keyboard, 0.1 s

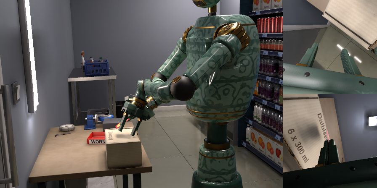R -79 414 1635, -85 51 -12, -50 -86 -6, 0. L -80 431 1471, -43 88 -20, 80 47 38, 55. Base. Camera 1417, -1 18 98, 100 4 0

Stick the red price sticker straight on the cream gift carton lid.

R> x1
